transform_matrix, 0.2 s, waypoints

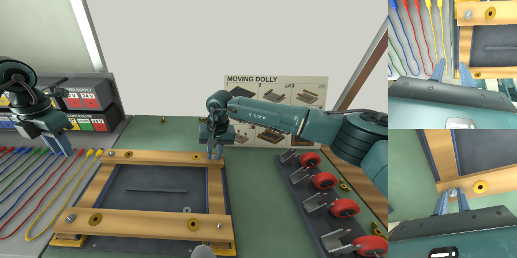R 525 -48 58, 1 0 -100, 0 100 0, 22. L 419 381 165, 0 0 -100, -25 -97 -1, 34. Base. Camera 116 4 476, 80 4 -60, 5 -100 0
right matrix: -1.000 -0.002 0.009 0.525 -0.002 1.000 -0.003 -0.048 -0.009 -0.003 -1.000 0.058; gripper: 0.022
left matrix: 0.967 -0.255 0.003 0.419 -0.255 -0.967 0.005 0.381 0.002 -0.005 -1.000 0.165; gripper: 0.034
base: 0.000 0.000 0.000

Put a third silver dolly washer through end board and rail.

right matrix: -1.000 -0.002 0.009 0.525 -0.002 1.000 -0.003 -0.049 -0.009 -0.003 -1.000 0.056; gripper: 0.000
